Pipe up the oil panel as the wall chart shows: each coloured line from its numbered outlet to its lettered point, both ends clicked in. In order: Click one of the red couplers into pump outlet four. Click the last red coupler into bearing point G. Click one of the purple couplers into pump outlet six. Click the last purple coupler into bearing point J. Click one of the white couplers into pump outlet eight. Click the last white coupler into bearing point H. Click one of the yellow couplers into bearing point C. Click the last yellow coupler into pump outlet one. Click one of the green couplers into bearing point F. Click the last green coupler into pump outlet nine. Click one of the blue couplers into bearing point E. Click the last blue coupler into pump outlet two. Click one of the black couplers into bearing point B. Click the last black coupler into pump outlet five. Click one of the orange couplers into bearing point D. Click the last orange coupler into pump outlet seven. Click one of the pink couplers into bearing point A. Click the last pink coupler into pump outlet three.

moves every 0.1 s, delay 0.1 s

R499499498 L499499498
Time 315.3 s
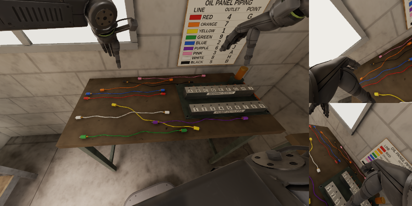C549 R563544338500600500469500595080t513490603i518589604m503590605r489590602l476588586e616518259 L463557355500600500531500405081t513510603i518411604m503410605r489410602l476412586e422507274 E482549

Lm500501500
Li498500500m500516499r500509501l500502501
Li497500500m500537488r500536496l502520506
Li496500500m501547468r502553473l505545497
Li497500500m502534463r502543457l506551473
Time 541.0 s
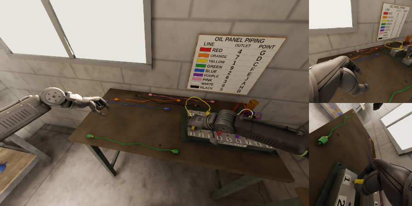C542 R552629341513596525416497554003t512529604i513553605m506536556r491535550l482534545e620569269 L441601345560577479473494404017t513481604i513440605m505464562r492466556l482467550e377570263 E500542

R500499499
hold
hold
hold
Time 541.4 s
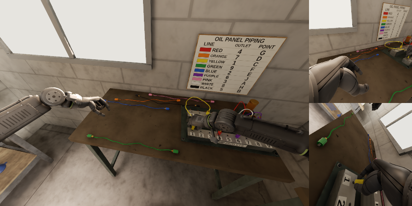C542 R552629341512596524416497554003t512529604i513553604m506536556r491535550l482534545e620569269 L441601344560577479473495404017t513481604i512440605m505464562r492466556l482467550e377570263 E500542

R499499498500500499500
R498500497t501507498i501493498m500501499
R498501497t501510497i501490497m500501498r500500498l500501499
R499503497499500499500
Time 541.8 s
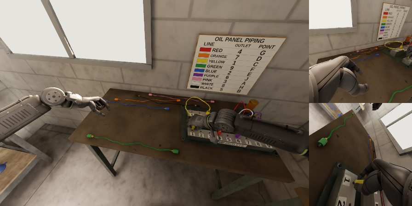C542 R552629341513596524416498554000t513533603i514548603m506537555r491535550l482534545e620569270 L441601345560577479473495404017t513481604i513440605m505464562r492466556l482467550e377570263 E500542

R500505498m500500498l500501498
R501506498t501506498i501494498r500501498
R502506498t500494503i499506503m499499508r500499507l501498506
R502506497t499497503i499504503
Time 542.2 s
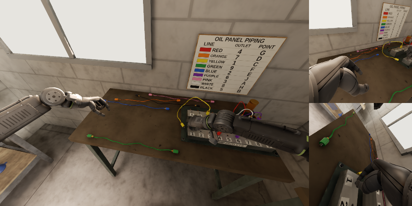C542 R552631340514596524416499554000t513535603i514546603m506537555r492535549l482534545e619570270 L441601344560577479473494404017t513481604i512440605m505464562r492466556l482467550e377570263 E500542

Rt499499502i499502502
R501502498t500504500i500497500
Ri500495500
R501502499500500500500
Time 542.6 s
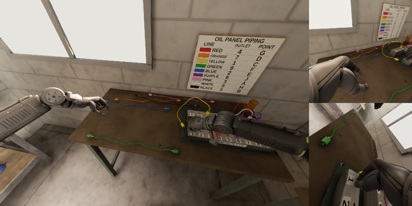C542 R552632340514596524416499554000t513536604i513548606m505536562r492534555l482533550e620570270 L441601345560577479473495404017t513481604i513440605m505464562r492466556l482467550e377570263 E500542

Ri501494499
Rt501506498i502491497
R501500499500500500500t502516493i504482492m500500498r500500498l500500498
Rt503524488i505475486m501500497
Rt503525487i505475486r500500498l501500498
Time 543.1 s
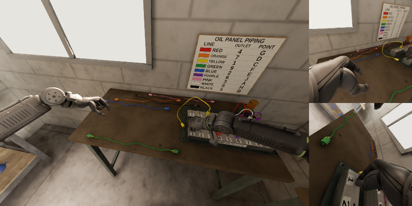C542 R552632340514596524416498554000t513537604i514544605m505536561r492534554l482533549e620570269 L441601345560577479473495404017t513481604i513440605m505464562r492466556l482467550e377570263 E500542

Rm500500497r500500498l501501498
R500499499t505521489i505478488m500500497r500500498
Rt505516491i504482490 L502500499500501500500
Rt505507496i503490495m500500501 L513500502502505500500
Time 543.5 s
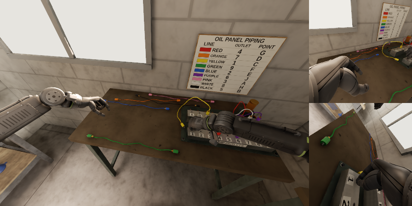C542 R552631340514596524416498554000t509540603i514543605m505537557r492534552l483534547e620570269 L441601345560577479473494404017t513481604i513440605m505464562r492466556l482467550e377570263 E500542

R500497499t504490500i501506500m500500504r500500502l500500501 L528501506503509499500
R499489497499501501500t502479501i499517501m500500505 L545502511505513498500
R499478495497503502500t500479501i496518501 L559503514505514498500
R502464495493508504500t500486501i498512501r500500502l500500501 L567502516505514498500
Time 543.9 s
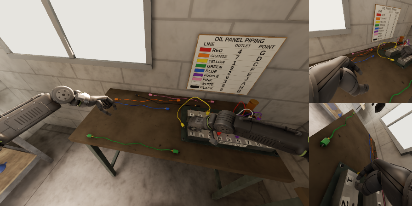C542 R552629339513596523417498555012t512523603i515557606m505536562r492534553l482533548e620569269 L453601348558578474461499408017t513481604i513440605m505464562r492466556l482467550e383575272 E500542

R506455496488514507500i498504500l500500501 L571501516505513498500
R513456500483520511500t500499501i499500500l500500501 L573500516505512498500e542512545
R519462504480523514500l500500501 L573499515504511498500
R526468508479525517500t500501500i500499500 L574496514504510498500
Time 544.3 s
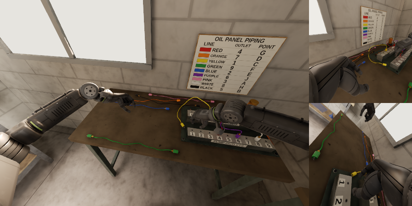C542 R555615339505600504429501571019t512517604i513561606m505536562r492534555l482533549e621564267 L477602353555578470447504415017t513481604i513440605m505464562r492466556l482467550e396580287 E500542

R531470509480526519500 L573495514503508499500
R538468508480527520500t501501500 L571498512503508499500
R543465507481527521500 L565502511503508499500
R548466505482526522500i500499500 L551512508503508498500
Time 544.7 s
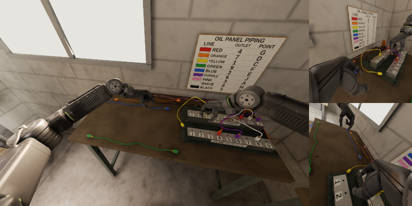C543 R566604341481597483453506588017t512518604i513561606m505536562r492534555l482533549e623561263 L500601358553578466439507421017t513481604i513440605m505464562r492466556l482467550e413581299 E500542

R548471503483525522500l500499501 L534518505503506498500
R539487501486522521500 L517516502502504498500
R527502500489519518500 L506509501
R514509499493513512500
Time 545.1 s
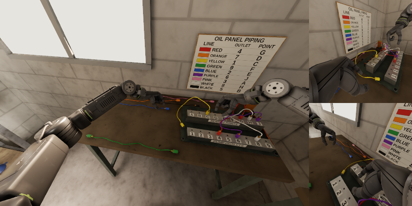C543 R579598342452584476475514596017t513518604i513560606m505536562r492534555l482532550e625560258 L509606359552578464434510426017t513481604i513440605m505464562r492466556l482467550e422584302 E500542

hold
hold
hold
hold
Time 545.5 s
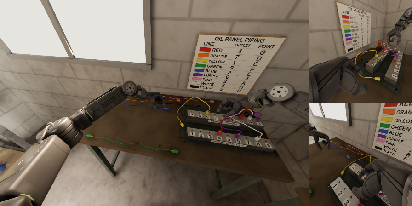C543 R581600342446581476481516597017t513518604i513560606m505536562r492534555l482532550e625561257 L509607360552578465434510425017t513481604i513440605m505464562r492466556l482467550e422584302 E500542

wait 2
L498499498
R498499499 L497499498e499497501
hold
L497499499
R498499498
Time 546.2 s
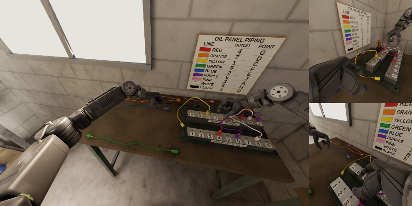C543 R580600342447581476480516597017t513518604i513560606m505536562r492534555l482532550e625561257 L509607359552578465434510426017t513481604i513440605m505464562r492466556l482467550e421584302 E500542

hold
hold
R499499499
B501502495
B504508482
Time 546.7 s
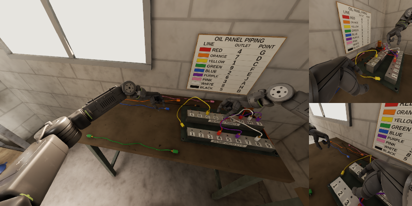C543 R580600342447581476480516597017t513518604i513560606m505536562r492534555l482532550e625561257 L508607359552578465434510425017t513481604i513440605m505464562r492466556l482467550e421584302 E500542

B509516465
B513524450
L497500500500500500500 B516528439
B518531433
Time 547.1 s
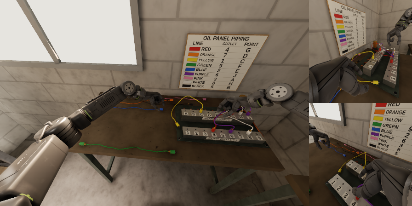C542 R580600342447581476480516597017t513518604i513560606m505536562r492534555l482532550e625561257 L508607360552578465434510425017t513481604i513440605m505464562r492466556l482467550e421584302 E500542

B518531433
B516528438
B514523448
B510517462
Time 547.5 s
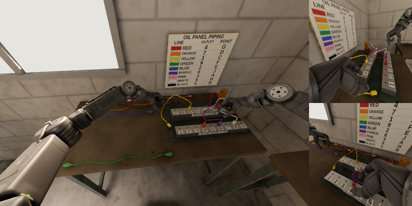C543 R580600342447581476481516597017t513518604i513560606m505536562r492534555l482532550e626561256 L509607359552578465434510426017t513481604i513440605m505464562r492466556l482467550e422584302 E500542

B505510479
hold
hold
hold
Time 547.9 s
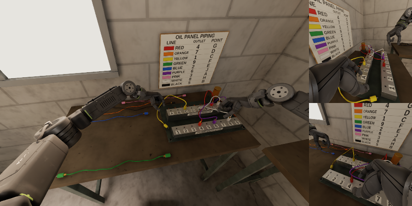C543 R580600342447581476480515597017t513518604i513560606m505536562r492534555l482532550e626561256 L509607359552578465434510426017t513481604i513440605m505464562r492466556l482467550e421584302 E500542

hold
hold
hold
hold
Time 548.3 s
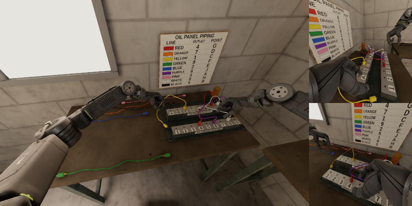C543 R580600342447581476480516597017t513518604i513560606m505536562r492534555l482532550e625561256 L508607359552578465434510425017t513481604i513440605m505464562r492466556l482467550e421584302 E500542

hold
L497515501498501502500
L495531504496502504500
L495546507495503504500
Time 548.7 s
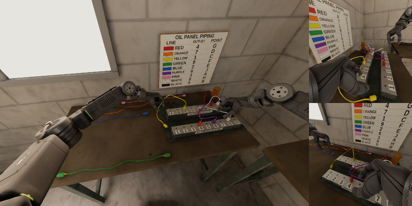C542 R580600342447581476480515597017t513518604i513560606m505536562r492534555l482532550e625561257 L508611360550578463433508426017t513481604i513440605m505464562r492466556l482467550e423585302 E500542

L496550508495504504500
L499545504496504503500
L502536500
L504525496499502502500
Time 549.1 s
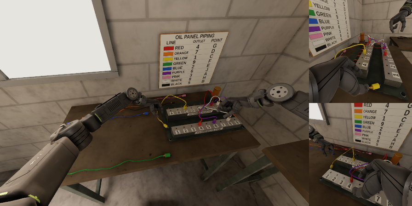C543 R580600342447581476480516597017t513518604i513560606m505536562r492534555l482532550e625561256 L507625362546577457430502428017t513481604i513440605m505464562r492466556l482467550e429588302 E500542

L504517495
L502509496
L500504497
L499501498500500500500
